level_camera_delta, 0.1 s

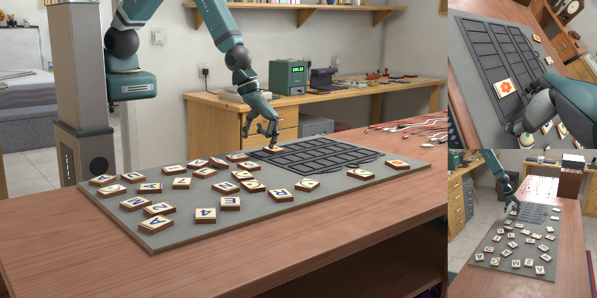R 98 322 1259, -21 97 11, 83 23 -51, 47, tips 15 4 124, 15 89 125, 6 43 74. Base. Camera 384, 0 27 96, 100 1 0

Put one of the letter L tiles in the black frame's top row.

R470494485502463526501t500500500i500501500m500500500 B500500500
